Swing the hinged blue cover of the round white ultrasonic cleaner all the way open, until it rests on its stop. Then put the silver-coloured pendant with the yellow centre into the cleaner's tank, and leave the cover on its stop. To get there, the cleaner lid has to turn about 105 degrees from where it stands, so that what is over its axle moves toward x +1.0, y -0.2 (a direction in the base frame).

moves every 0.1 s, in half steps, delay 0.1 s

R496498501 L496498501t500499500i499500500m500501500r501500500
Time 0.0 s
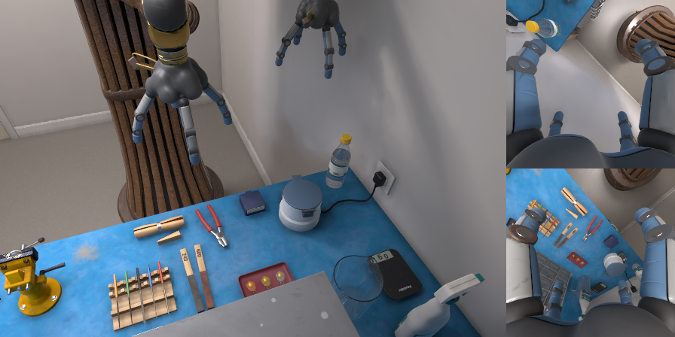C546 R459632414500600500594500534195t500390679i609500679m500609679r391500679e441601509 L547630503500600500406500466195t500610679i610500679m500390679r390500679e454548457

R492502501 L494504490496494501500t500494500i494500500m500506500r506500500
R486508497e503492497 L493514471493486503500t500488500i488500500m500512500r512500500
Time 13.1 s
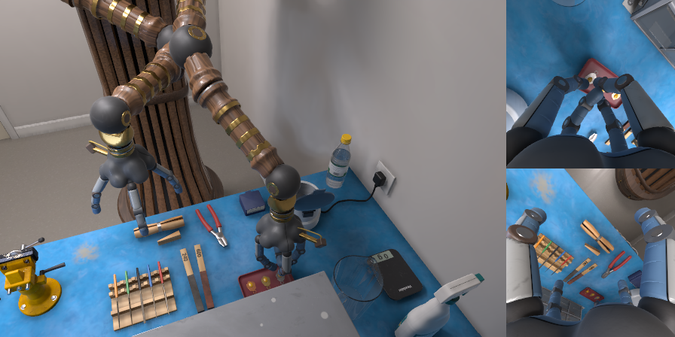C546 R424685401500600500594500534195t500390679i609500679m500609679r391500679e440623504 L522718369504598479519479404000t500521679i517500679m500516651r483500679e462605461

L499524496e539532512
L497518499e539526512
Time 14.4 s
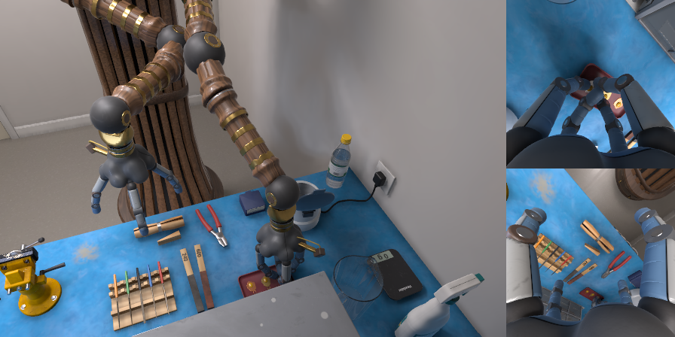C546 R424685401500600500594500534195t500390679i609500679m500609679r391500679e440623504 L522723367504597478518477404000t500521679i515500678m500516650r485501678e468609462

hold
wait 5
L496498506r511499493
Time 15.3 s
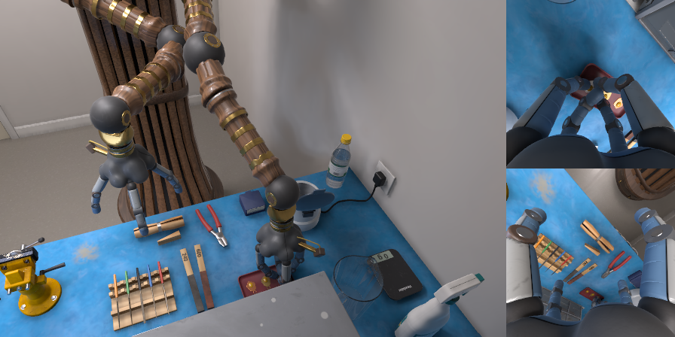C546 R424685401500600500594500534195t500390679i609500679m500609679r391500679e440623504 L522723367504597478518477404000t500521679i515500678m500516650r485501678e466607462

L482464520
L469454536500498500500
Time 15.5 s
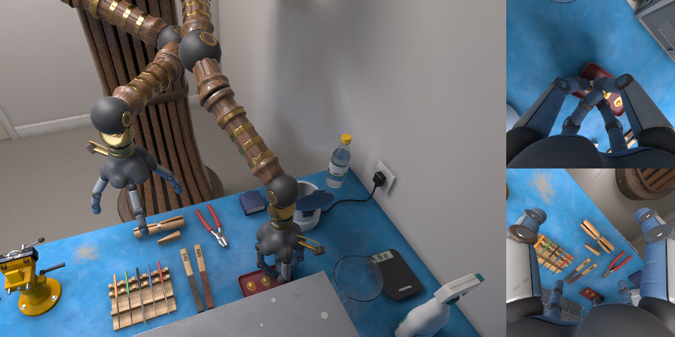C546 R424685401500600500594500534195t500390679i609500679m500609679r391500679e441623504 L521721369504597478518477404000t500521679i515500679m500516650r486500678e460603460

L461448552503494501500e428440488
L455446565504492500500e425434491
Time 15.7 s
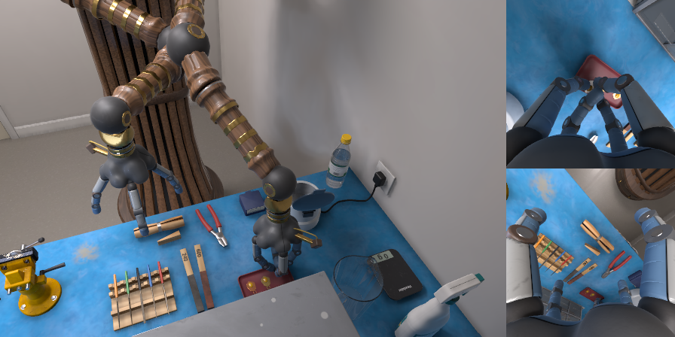C546 R424685401500600500594500534195t500390679i609500679m500609679r391500679e441623504 L518716373504597477519477405000t500521679i515500679m500516650r486500678e451595458

L457448577507488502500e428440496
L464452588510486503500e434446502
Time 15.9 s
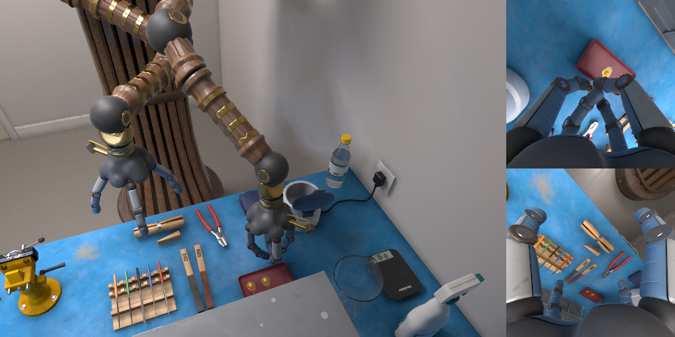C546 R424685401500600500594500534195t500390679i609500679m500609679r391500679e440623504 L513710381504598479523478405000t500521679i515500679m500516650r486500678e441586458

L476454591510484504500e450450505
Re498498490 L492454594510484504500e467454504
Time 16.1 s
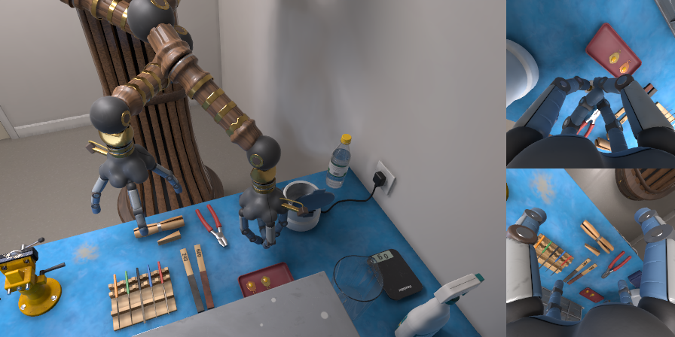C546 R424685401500600500594500534195t500390679i609500679m500609679r391500679e440623504 L509705391504598482529481406000t500521679i515500679m500517650r486500678e434579459

L510458595512482504500e486460503
L532460591512480504500
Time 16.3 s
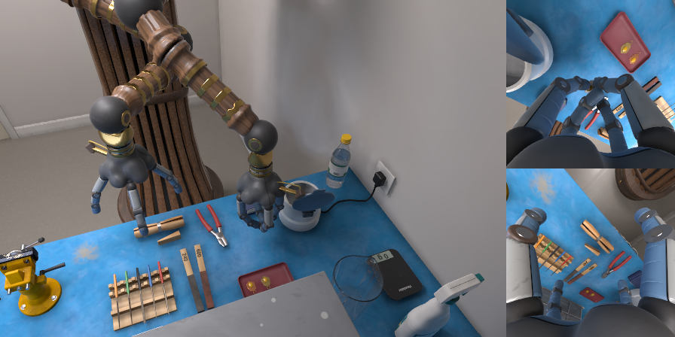C546 R424685401500600500594500534195t500390679i609500679m500609679r391500679e441623504 L509701401504599485535484408000t500521679i515500679m500517650r486500678e431573460

L550460583513480506500
L569464570513480506500e548492492
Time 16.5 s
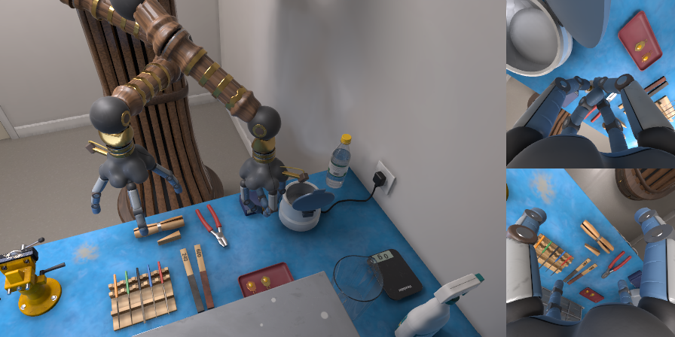C546 R424685401500600500594500534195t500390679i609500679m500609679r391500679e441623504 L513696411503599489542488410000t500521679i515500679m500517650r486500678e433570460

L583472557512480504500e567504489
L591478539510482504500e580512490
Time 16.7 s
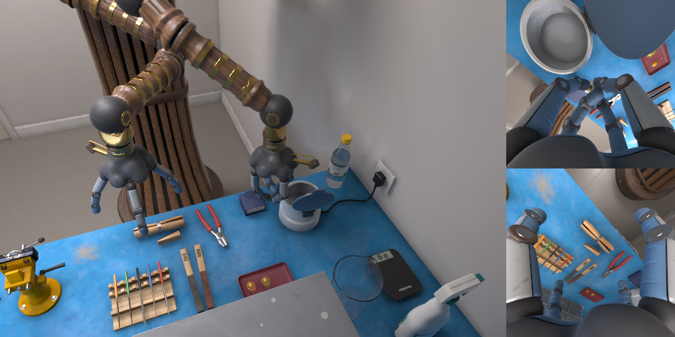C546 R424684401500600500594500534195t500390679i609500679m500609679r391500679e440622504 L521693418502600493549493413000t500521679i515500679m500517650r486500678e439569459

L588488525510484504500e581528492
L569500511507488502500e569532494
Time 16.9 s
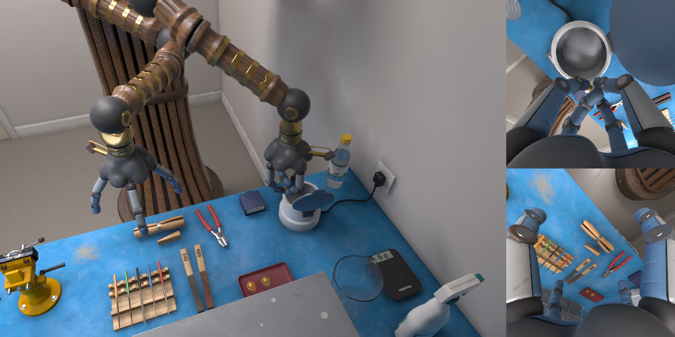C546 R424685401500600500594500534195t500390679i609500679m500609679r391500679e440622504 L531691422500600497555497416000t500521679i515500679m500517650r486500678e447571458

L545512504504492500500e553528498
L520510501e528524500
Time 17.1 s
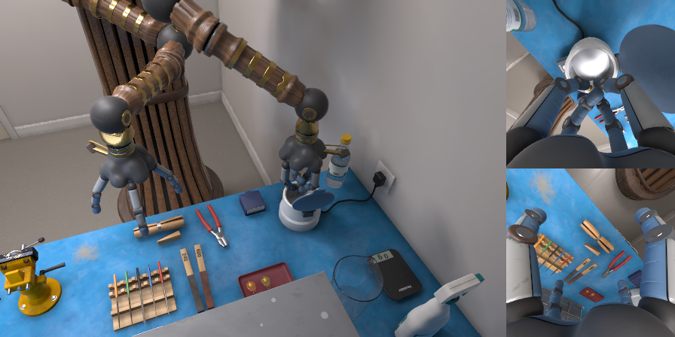C546 R424685401500600500594500534195t500390679i609500679m500609679r391500679e441623504 L539692422500600500558500419000t500521679i515500679m500517650r486500678e453573457

Le513512499
hold
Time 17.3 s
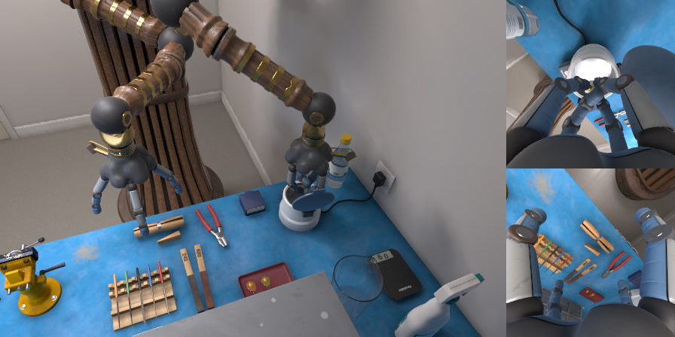C546 R424685401500600500594500534195t500390679i609500679m500609679r391500679e441623504 L541693422500600500559501419000t500521679i515500679m500517650r486500678e454574457

hold
L498514501
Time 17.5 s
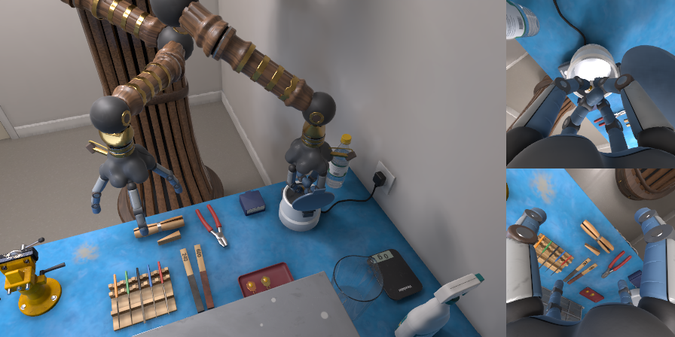C546 R424685401500600500594500534195t500390679i609500679m500609679r391500679e441623504 L540693422500600500559500419000t500521679i515500679m500517650r486500678e454574457

L499530498
L497534499
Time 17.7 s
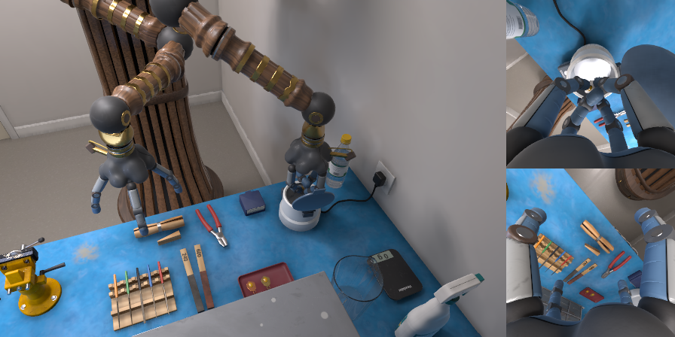C546 R424685401500600500594500534195t500390679i609500679m500609679r391500679e441623504 L540695422500600500559500419000t500521679i515500679m500517650r486500678e455576457

L497528499
L496524501
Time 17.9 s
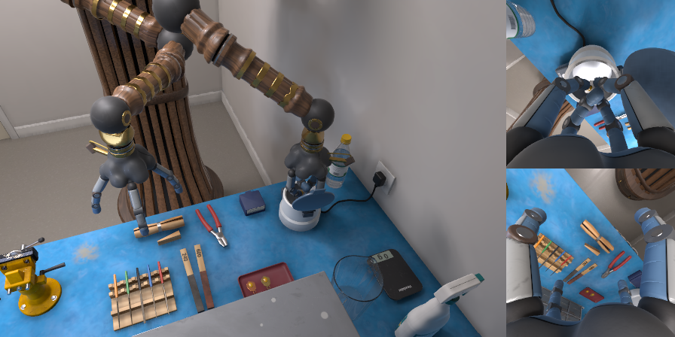C546 R424685401500600500594500534195t500390679i609500679m500609679r391500679e441623504 L540699422500600501559501419000t500521679i515500679m500517650r486500678e455579457

L496518501
L496516501e513512501
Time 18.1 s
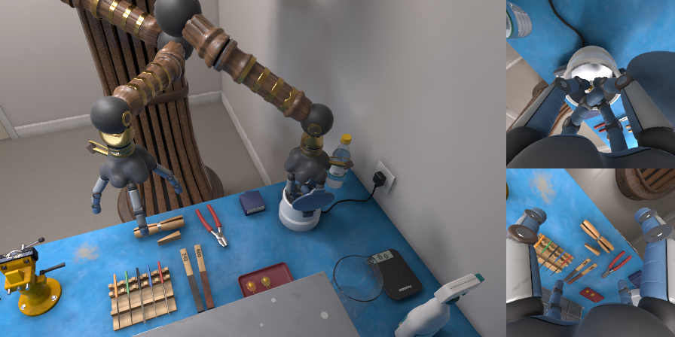C546 R424685401500600500594500534195t500390679i609500679m500609679r391500679e441623504 L540702422500600500559500419000t500521679i515500679m500517650r486500678e455581457

L498514501e513514501
hold
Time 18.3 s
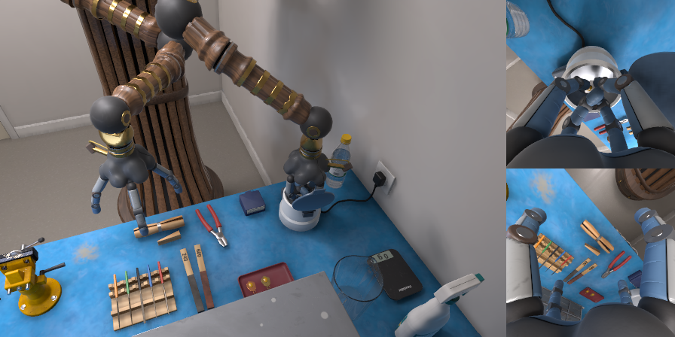C546 R424685401500600500594500534195t500390679i609500679m500609679r391500679e441623504 L540704422500600500559500419000t500521679i515500679m500517650r486500678e456582457

hold
L496496501
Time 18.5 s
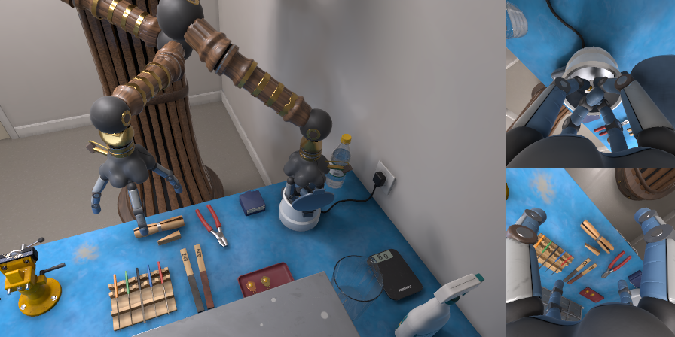C546 R424685401500600500594500534195t500390679i609500679m500609679r391500679e440623504 L540705422500600500559500419000t500521679i515500679m500517650r486500678e456582457

hold
hold
